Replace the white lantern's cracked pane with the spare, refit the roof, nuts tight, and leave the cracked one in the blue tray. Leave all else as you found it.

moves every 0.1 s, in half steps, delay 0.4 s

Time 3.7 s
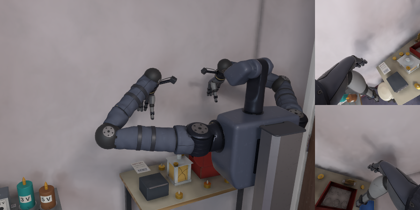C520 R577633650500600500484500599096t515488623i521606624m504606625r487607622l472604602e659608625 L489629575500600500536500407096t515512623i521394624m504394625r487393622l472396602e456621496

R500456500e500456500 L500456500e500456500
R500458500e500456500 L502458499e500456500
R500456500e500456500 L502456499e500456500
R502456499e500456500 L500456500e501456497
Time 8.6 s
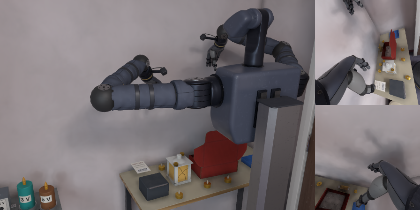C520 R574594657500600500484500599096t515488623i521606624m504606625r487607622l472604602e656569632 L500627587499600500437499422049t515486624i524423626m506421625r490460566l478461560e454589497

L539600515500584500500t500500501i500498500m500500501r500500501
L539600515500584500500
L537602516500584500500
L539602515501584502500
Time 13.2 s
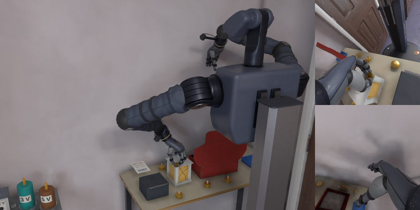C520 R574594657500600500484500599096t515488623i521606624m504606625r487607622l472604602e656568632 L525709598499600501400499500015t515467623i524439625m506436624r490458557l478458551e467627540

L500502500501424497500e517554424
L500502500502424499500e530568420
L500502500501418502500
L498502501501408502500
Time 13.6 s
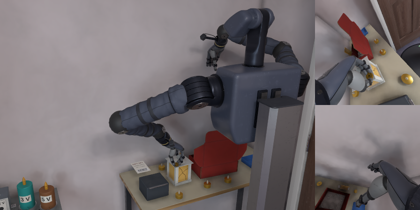C520 R574594657500600500484500599096t515488623i521606624m504606625r487607622l472604602e656569632 L525709598499600500420499440015t515467623i524438625m506436624r490458556l478458551e463627528

L498502501503400501500t504478492r500499500
L498504501503392501500
L497502502500396500500
L496502501500434500500
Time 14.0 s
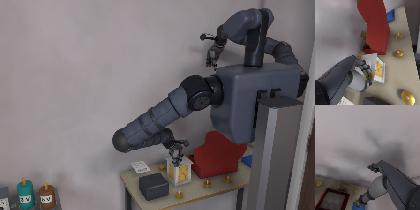C520 R574594657500600500484500599096t515488623i521606624m504606625r487607622l472604602e656569632 L526709598500600500468500405015t515467623i524438625m506436624r490458556l478458551e472642513

L496504501501476502500
L496504501t504476490i497514495m500513495
hold
Lt502482494i498510497m500509497
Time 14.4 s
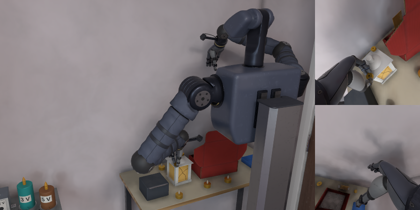C520 R574594657500600500484500599096t515488623i521606624m504606625r487607622l472604602e656569632 L526709598501600500533500406014t516467623i524438625m506436624r490457556l478458551e489657506

L497504499499504503500t500495498i500503499m499502499
L497502499499516503500t499501500i500499500m499498500
L497496499498556501500t499502500i500498500m499497500
L499490498500594500500t499502500i500498500m500497500e401418521
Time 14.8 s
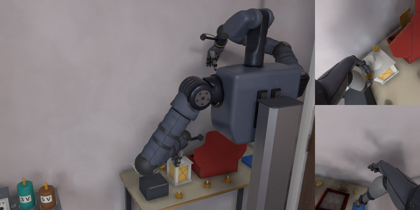C520 R574594657500600500484500599096t515488623i521606624m504606625r487607622l472604602e656569632 L526709598500600501534501406014t517467623i524438625m507437624r490457556l478458551e490658506

L499488498500604500500t499502500
L499490498499600498500t499503500i500498500m501500500r500501502l500501501
L500492500499592498500i500498500m500500501r500503503l500501503
L498494501499580498500t499503501m500499501r500502506l501503504
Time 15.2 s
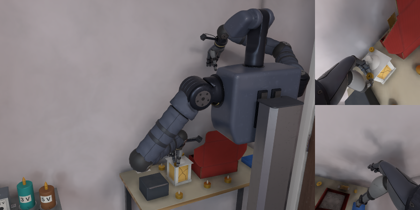C520 R574594657500600500484500599096t515488623i521606624m504606625r487607622l472604602e656569632 L526708598499600500496500400020t516470623i524436625m506434624r490457556l478458551e479649508

L498496501499574498500i500499500r500501505l501502505
L497498502500574500500r500501504l500501502
L497498502502576499500r500501503l500500502
L498498501499580498500r500500502l500500502
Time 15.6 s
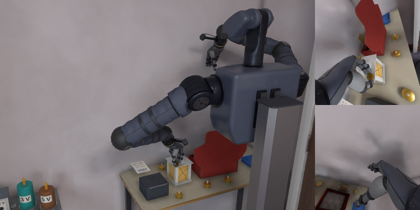C520 R574594657500600500484500599096t515488623i521606624m504606625r487607622l472604602e656569632 L526707598499600500434499424025t516473624i524433625m506433625r490460560l478460553e465633520

L501500502499592498500r500500502e519502569
L504500502499606498500l501500502
L502502503500612500500r500500501
L503506501498614501500l500500501
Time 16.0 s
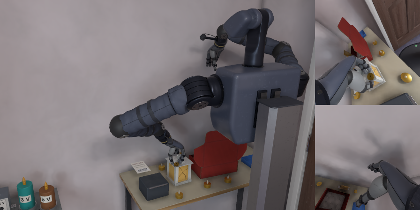C520 R574594657500600500484500599096t515488623i521606624m504606625r487607622l472604602e656569632 L525707598499600501404499471027t515474624i524433625m506433625r490460564l478461557e465628531

L500510500499614503500l500500501e554498596
L500512500499606503500
L498508501499568503500
hold
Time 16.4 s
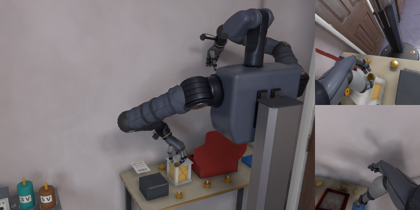C520 R574594657500600500484500599096t515488623i521606624m504606625r487607622l472604602e656569632 L525707598500600501413500550027t515474624i524433625m506433625r490460566l479461559e473630549

L497502499499504503500
hold
L500500500t500495500i500503500m500504500
L499502503i500504500m500505500
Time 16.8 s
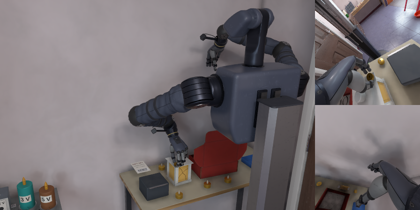C520 R574594657500600500484500599096t515488623i521606624m504606625r487607622l472604602e656569632 L526709598500600501449499586027t515474624i524433625m506433625r490460566l479461560e480629560

Lt500495500i500504500m500505500
Lt500499500m500501500
L500502500499498498500t500493498i499502499m500504498r500500499l500500499
L498502501499492498500t501485495i499505498m500507496r500500497l500500497
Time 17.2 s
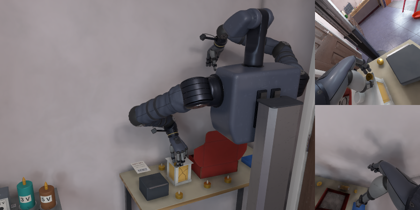C520 R574594657500600500484500599096t515488623i521606624m504606625r487607622l472604602e656569632 L525709599499600501449499586021t515471625i524435625m506436625r490460566l479461560e481629560

L500500500500480500500t501480493i498507497m500510495l501500497
L500500500500444500500t501485495i499506498m500509496r500500497
L501500497500408500500t501489497i499504499m500508498r500500497l501499498e457504435
L499500498500390500500m499507498l500500498
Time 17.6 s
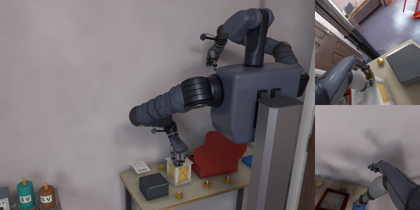C520 R574594657500600500484500599096t515488623i521606624m504606625r487607622l472604602e656569632 L525710599500600500447500585017t516469624i524438625m506436625r490460565l479461558e481630560

L499500498502388499500t501487496i499505499m499508497r500500497l500500498
L499500498502388499500t501485495i499506498m499510496r500500497l500500498e456494409
L500502500502388499500t501483494i499507498l500499498
L498502501501400502500r500499498l500499498
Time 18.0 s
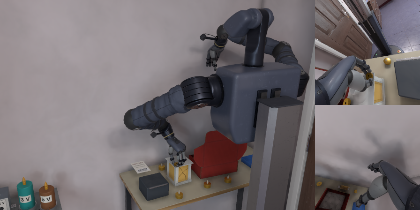C520 R574594657500600500484500599096t515488623i521606624m504606625r487607622l472604602e656569632 L525710599499600500409499540017t516468624i524438625m506436625r490460561l479460555e473631548

L500500500503412501500e488506436
L502500499502418499500i498508498m500510496l500499499e508536425
L500500500501418497500t501486496i498507498m500509497r499499499l500499499e529560418
L500502500500416500500t501484495m500510496
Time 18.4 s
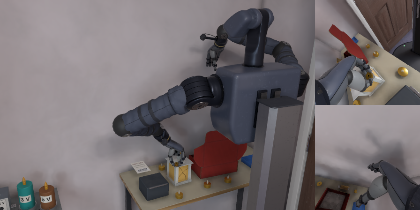C520 R574594657500600500484500599096t515488623i521606624m504606625r487607622l472604602e656569632 L525710598499600500407499462016t516468624i524437625m506436625r490460558l479460553e465629531

L500502500501412502500r500499499
L498500501501406502500r500498499
L498500501501398502500
L498502501501390502500
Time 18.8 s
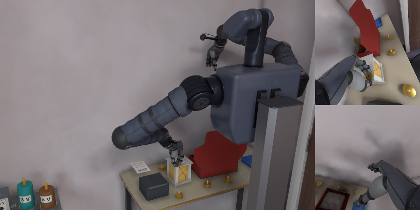C520 R574594657500600500484500599096t515488623i521606624m504606625r487607622l472604602e656569632 L525710598500600500446500416016t515468624i524438625m506437625r490459557l478459551e470639515

L498500501501414502500
L498500501499460503500
L498502501498490501500t501487496i499506498m500508497
Lt501490497i499504499m500506498
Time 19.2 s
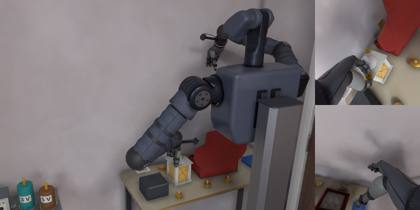C520 R574594657500600500484500599096t515488623i521606624m504606625r487607622l472604602e656569632 L525710598501600501518500402016t515468624i523438625m506437625r490457556l478458551e488656504

Lt501488496i499505498m500507497
L500500500498504501500t500494499i500502500m500503499
L500500500498508501500t499500500i499500500m500499500
L500496500500536500500t500501500i500499500m500498500
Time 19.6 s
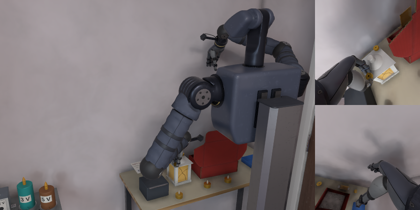C520 R574594657500600500484500599096t515488623i521606624m504606625r487607622l472604602e656569632 L525710598500600501535500406016t515469624i524438625m506437625r490457556l478458551e495660504

L500492500500578500500t500502500i500497500m500497500
L499488498500602500500t500502500i500497500
L497488499499604498500i500498500
L499492498499596498500t499502500m500499500r500500501l500500501
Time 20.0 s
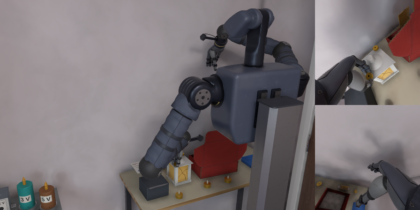C520 R574594657500600500484500599096t515488623i521606624m504606625r487607622l472604602e656569632 L525709599500600500524500403019t515470624i523437625m505435625r490457556l478458551e491658504

L500494500499586498500i500499500r500500503
L500498500499580498500m501499500r500501504l501502505e458438564
L498498501499580498500t500501500i500498500r500502507l500501503
L498498501499582498500l501503504
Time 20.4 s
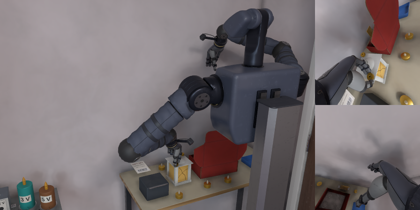C520 R574594657500600500484500599096t515488623i521606624m504606625r487607622l472604602e656569632 L525707598499600500452499412023t515472624i523434625m505433625r490457556l478458551e471641513

L503498501501584497500r500500503l501502503
L503500501499594498500r500500502
L503500501497606499500
L503502501497612499500l500499501
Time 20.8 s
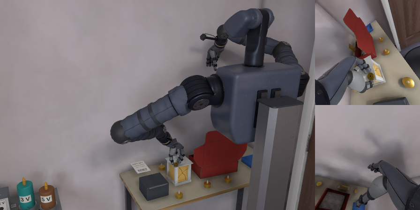C520 R574594657500600500484500599096t515488623i521606624m504606625r487607622l472604602e656569632 L525707598498600500411499454026t515474624i523432625m506432625r490459563l478460556e465631526

L503506501497612499500r500501501
L501510502498612501500l500499501
L500512500498610501500r500500501l500500501e553494587
L500510500498576501500l500500501
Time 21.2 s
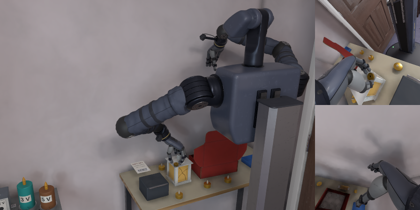C520 R574594657500600500484500599096t515488623i521606624m504606625r487607622l472604602e656569632 L525707599499600501404499527026t515474624i523432625m506432625r490459565l479462558e471633542

L500504500499532503500
hold
hold
hold
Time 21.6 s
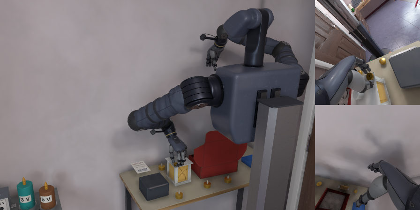C520 R574594657500600500484500599096t515488623i521606624m504606625r487607622l472604602e656568632 L525710599500600501446500584027t515474624i523432625m506432625r490460566l479461559e481633558

hold
hold
L503502501
hold
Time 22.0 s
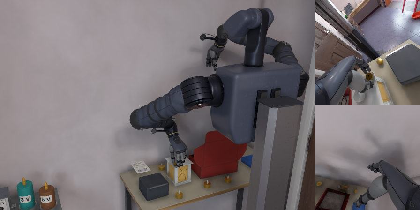C520 R574594657500600500484500599096t515488623i521606624m504606625r487607622l472604602e656569632 L525710599499600501449499586027t515474624i523432625m506432625r490460566l479461560e482633559

hold
hold
L499498498t500495500i500503500m500505500
L500498500499500498500
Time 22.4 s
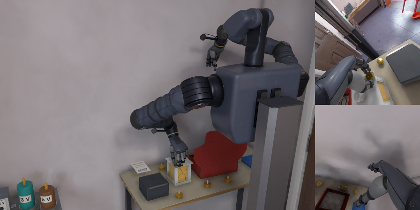C520 R574594657500600500484500599096t515488623i521606624m504606625r487607622l472604602e656569632 L525710599499600500449499586027t515474624i523432625m506432625r490460566l479461560e482633559

Li500503500m500505500
L500500500t500501500i500503501m500503500
L499500498500498500500i500503501m500501500
Lt500499500i500499500
L500500500500492500500t501492498i500502498m500504498r500500499l500500499
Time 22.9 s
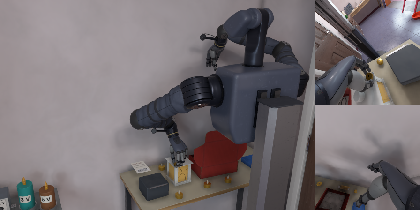C520 R574594657500600500484500599096t515488623i521606624m504606625r487607622l472604602e656569632 L525710599500600500449500586020t515471625i523435625m506436625r490460566l479461560e482633559

L500500500500480500500t501489497i500503498m500505498r500500497l501500497
L500500500500444500500
L499500498500410500500t501489497i499504499m499506498r500500497l501499497
L498500497502392499500t502488497i499505499m499507498r500500497l501500497e451502415
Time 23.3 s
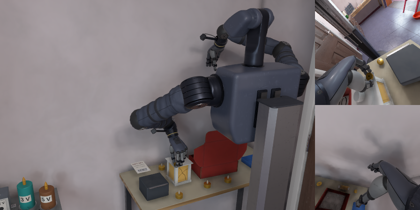C520 R574594657500600500484500599096t515488623i521606624m504606625r487607622l472604602e656569632 L525710599500600500448500585020t515472625i524436626m506437626r490460566l479461560e481633558

L501498497502388499500t502486496i499506499m499508497r500500497l500500498
L501498497500388500500t503484495i499507498r500500497l500500498
L499500498500390500500t503482495i499508498m500509496r500500497l500500498
L501500497502396499500t503481494l500499498
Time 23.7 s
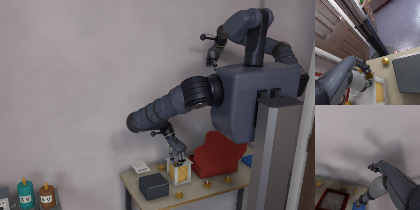C520 R574594657500600500484500599096t515488623i521606624m504606625r487607622l472604602e656569632 L525710599500600500414500551017t514469624i524437625m506438625r490460563l479460556e474634546

L502500496503404501500t503482494r500499497l500499498e496518418
L503500498502408499500i498508497e524550410
L503500498502408499500e552572405
L503500498501408502500r499499499l500499499e570578415
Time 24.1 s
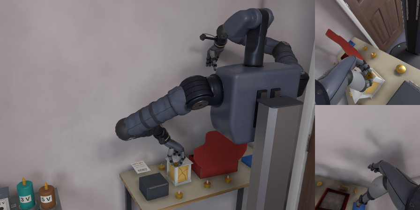C520 R574594657500600500484500599096t515488623i521606624m504606625r487607622l472604602e656569632 L525710599499600499404499471016t514469624i524437625m506439625r491460559l479461553e467633528

L504500499501404502500
L504500499501398502500
L503500501501392502500r500498499
L503500501501398502500
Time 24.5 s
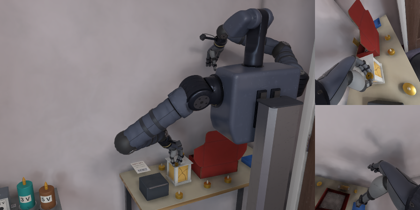C520 R574594657500600500484500599096t515488623i521606624m504606625r487607622l472604602e656569632 L525710598500600500445500417016t514469624i523437625m506438625r491459557l479460551e476646509

L502498499501436502500
hold
hold
L498500501498500501500
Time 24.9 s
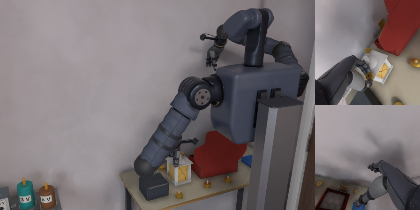C520 R574594657500600500484500599096t515488623i521606624m504606625r487607622l472604602e656569632 L525710598501600500517500401016t514469624i523437625m506439625r490457556l478459551e501663499

hold
hold
L501500502500504500500t502487496i499506498m500506497
L501498502500514500500t501496499i500502499m500502499
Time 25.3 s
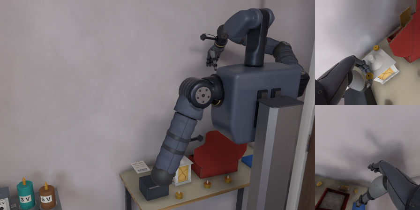C520 R574594657500600500484500599096t515488623i521606624m504606625r487607622l472604602e656569632 L525710598500600501535500406016t514469624i523437625m506439625r490457556l478459551e506664499

L500492500500552500500t500501500i500499500m500499500
L500488500500590500500t500502500i500498500m500498500
L500486500500604500500t499503500i500497500m500497500
L501488497499604498500
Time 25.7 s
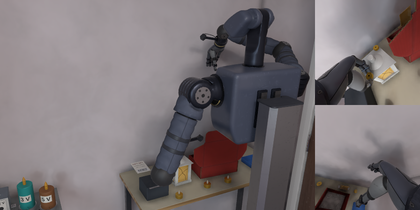C520 R574594657500600500484500599096t515488623i521606624m504606625r487607622l472604602e656569632 L525710598500600500532500405016t515469624i523437625m506439625r490457556l478459551e504664499

L499492498499598498500t500502500i500499500m500496500r500501501l500501501
L497496499501592497500r500501502l501503503
L497498499501590497500i500500501r500502506l500502505
L498500501499592498500i500499501r500501504
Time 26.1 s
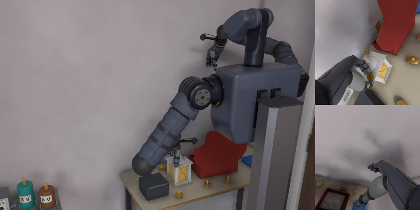C520 R574594657500600500484500599096t515488623i521606624m504606625r487607622l472604602e656569632 L525708598499600500470500405022t515472624i524434625m506436625r490457556l478459551e479649507

L498500501499594498500r500503504l500500502
L501500502499602498500r500501505l500499503
L503500501499608498500
L503502501497612499500l500499503
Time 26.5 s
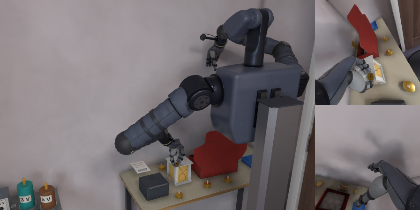C520 R574594657500600500484500599096t515488623i521606624m504606625r487607622l472604602e656569632 L525707598499600501416499446026t515474624i524433625m506433625r490459560l478461555e469638521

L502506499498614501500l501500501
L503510501498614501500e544490598
L501514502498608501500l501501501e542482592
L498508501498572501500e530486559
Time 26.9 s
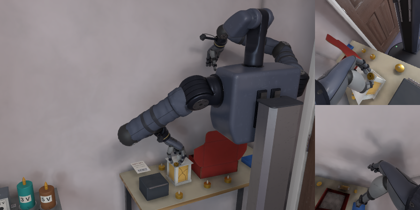C520 R574594657500600500484500599096t515488623i521606624m504606625r487607622l472604602e656569632 L525707598500600501402500519026t515474624i524432626m506432625r490460565l478460558e474639539

hold
hold
hold
hold
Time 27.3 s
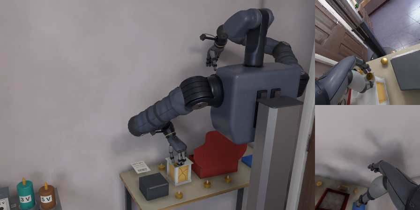C520 R574594657500600500484500599096t515488623i521606624m504606625r487607622l472604602e656569632 L525709599500600501444500583026t515474624i524432626m506432625r490460566l479461559e482636556

hold
L503502501t500496500i500506500m500505500
hold
Lt500496500i500506500m500505500
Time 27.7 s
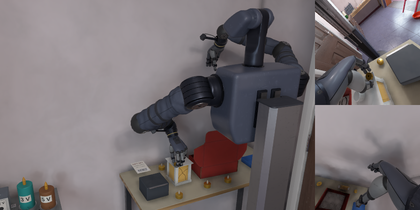C520 R574594657500600500484500599096t515488623i521606624m504606625r487607622l472604602e656569632 L525709598500600500449500586026t515474624i524432626m506432625r490460566l479461560e483636556

L501500497500498500500t500499500i500501500m500501500
L500500500500492500500t500492498i499504498m500503498r500500499l500500499
L500500500500480500500t501484495i499507497m500506497r500500497l500500497
L500500500500446500500t502480493i499509496m500508496
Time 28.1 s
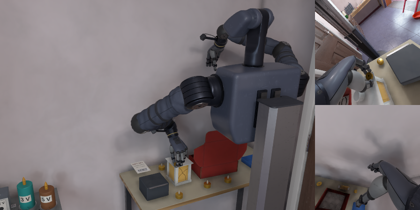C520 R574594657500600500484500599096t515488623i521606624m504606625r487607622l472604602e656569632 L525710599500600500449500586020t515471624i524437626m506436625r490460566l479461560e483636556

L500500500500410500500i499509497r500500497l501500497
L499498498500392500500m499510496r500500497e456506416
L499498498502390499500l501499498
L500500500502390499500t502483495r500500497l500500498
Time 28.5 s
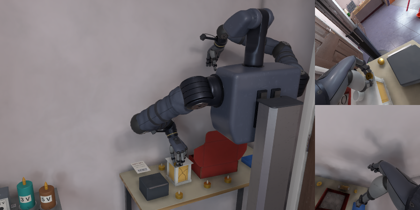C520 R574594657500600500484500599096t515488623i521606624m504606625r487607622l472604602e656569632 L525710599500600500438500579017t515469624i524439625m507437625r490460564l479461558e481637552

L500500500500390500500l500500498
L500500500500392500500r500499497l500500498
L502500499503394501500e508526403
L503498501503398501500e547564394
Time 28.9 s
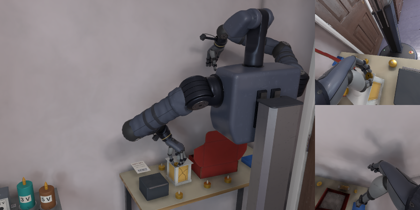C520 R574594657500600500484500599096t515488623i521606624m504606625r487607622l472604602e656569632 L525710598500600500401500512016t515468623i524439625m506437625r490460561l479460555e472638534

L501500502502398499500t503482494m500509497r499499499l500499499e578580400
L501500502500398500500e596580417
L501500502501396502500
L501500502499392503500r500499499l500499499
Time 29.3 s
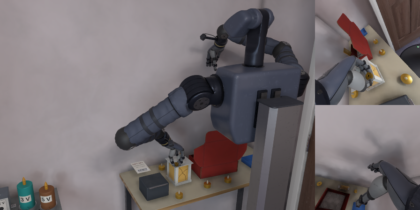C520 R574594657500600500484500599096t515488623i521606624m504606625r487607622l472604602e656569632 L525710598500600500422500437016t515469624i524439625m506437625r491459558l479460553e474644513

L500500500499390503500
L500500500499416503500
L500500500499460503500
hold
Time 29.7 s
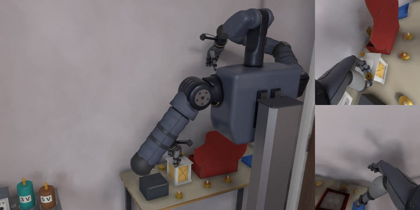C520 R574594657500600500484500599096t515488623i521606624m504606625r487607622l472604602e656569632 L525710598501600500487500401016t515469624i524439625m507437625r490459557l478459552e498661498

hold
Lr500499500
L500500500500504500500t501491498i499504499m499504499
L500498500500514500500t499500500i500499500m500499500r500501500
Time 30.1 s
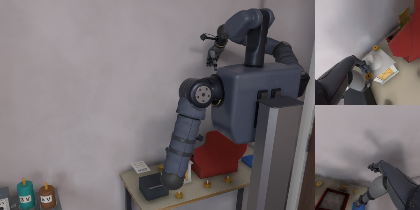C520 R575594657500600500484500599096t515488623i521606624m504606625r487607622l472604602e656569632 L525710598500600500535500406016t515469624i524439625m507437625r490458556l478459551e515667497

L500494500500552500500t500502500i500498500m500498500r500501500
L500488500500590500500t500502500i500498500m501497500
L497488499498608501500t500503500i500497500m500497500
L497490499497608499500
